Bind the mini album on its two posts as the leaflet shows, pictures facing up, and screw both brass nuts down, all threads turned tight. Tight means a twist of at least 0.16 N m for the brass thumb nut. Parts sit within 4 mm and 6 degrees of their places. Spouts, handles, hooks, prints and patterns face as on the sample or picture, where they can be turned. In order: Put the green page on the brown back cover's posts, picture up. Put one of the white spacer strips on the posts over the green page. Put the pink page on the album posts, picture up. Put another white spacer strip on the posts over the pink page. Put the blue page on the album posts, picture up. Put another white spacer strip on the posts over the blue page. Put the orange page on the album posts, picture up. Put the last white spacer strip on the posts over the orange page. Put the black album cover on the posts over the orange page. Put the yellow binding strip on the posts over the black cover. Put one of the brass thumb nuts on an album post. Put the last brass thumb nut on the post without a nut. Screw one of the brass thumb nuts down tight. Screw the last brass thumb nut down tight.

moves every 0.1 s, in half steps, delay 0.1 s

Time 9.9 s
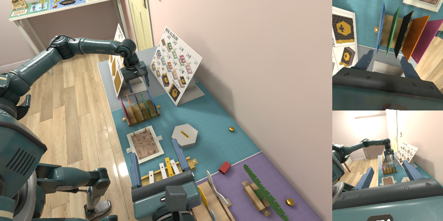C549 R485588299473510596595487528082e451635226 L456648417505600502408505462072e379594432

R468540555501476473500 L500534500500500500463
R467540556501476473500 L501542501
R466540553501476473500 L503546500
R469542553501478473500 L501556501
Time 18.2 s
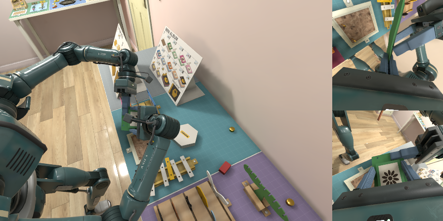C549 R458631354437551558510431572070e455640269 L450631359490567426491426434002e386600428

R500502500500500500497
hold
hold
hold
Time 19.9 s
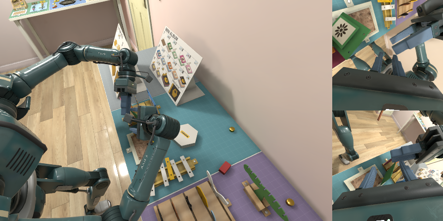C549 R458631354437551558510431572065e455640269 L450630360490567426492426434026e386600428

hold
hold
hold
hold
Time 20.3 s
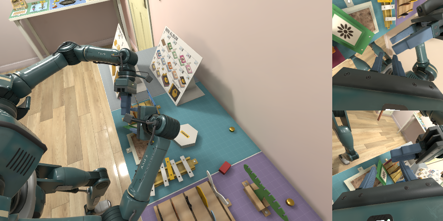C549 R458631354437551558510431572065e455640269 L450630360490567426492426434026e386600428

hold
hold
hold
R515496487503498497465 L500488514497496500500
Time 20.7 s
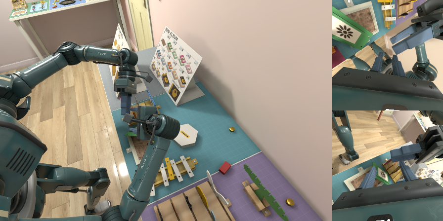C549 R458631354437551558510431572065e455640269 L450630360490567426492426434026e386600428

R527498474507498496500 L501476528492492500500
R525516474511496491500 L497480527485484502500
R514538483515492487500 L493494516480478503500
R505548491516492485500 L492500509477476504500
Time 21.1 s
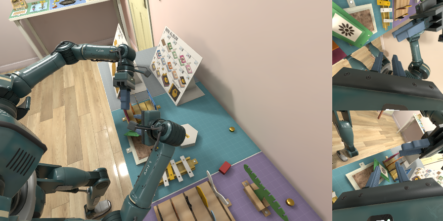C549 R462633350438551560505426568037e456640266 L450627364496561421498421439026e382600430

R503550494518492487500 L492502506476474502500
R501552496518492487500 L492504503476474502500
R501554496516492485500 L493504504476474502500
R500552497515492487500 L493504504476474502500
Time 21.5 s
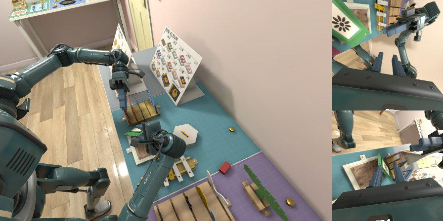C549 R462644349440549563493418557030e452646262 L448628365511546412509412454026e371606435

R498550496515492487500 L492506506476474502500
R500542497514494488500 L492504506476474502500
R500532497511496491500 L492504506476474502500
R501516499 L490506507476474502500
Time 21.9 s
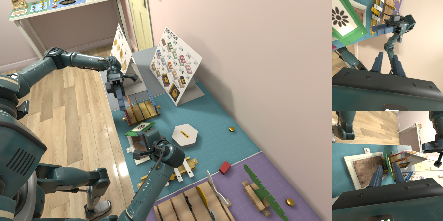C549 R462654348441548565482414548030e449650259 L447629366528531409518405474026e360611438

L492506509476474502500
R500500500 L492504509477476501500
L493504507477476501500
L493504507479478502500
